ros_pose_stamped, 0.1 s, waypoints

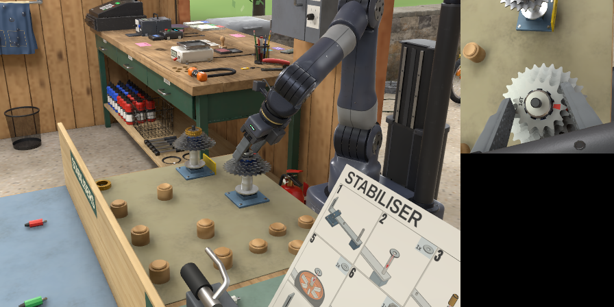R 439 46 1005, 21 -53 -82, -93 -36 -1, 57. Base. Camera 987 1044 1457, -42 -83 -37, -89 45 -1
pose: {position: {x: 0.4394, y: 0.0460, z: 1.0050}, orientation: {x: 0.787, y: -0.539, z: 0.251, w: 0.168}}
gripper: {position: 0.0570}
base: {forward: 0.0000, left: 0.0000, turn_left: 0.000}

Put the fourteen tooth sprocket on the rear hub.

pose: {position: {x: 0.4394, y: 0.0462, z: 1.0055}, orientation: {x: 0.787, y: -0.539, z: 0.251, w: 0.168}}
gripper: {position: 0.0670}
base: {forward: 0.0001, left: 0.0000, turn_left: 0.000}
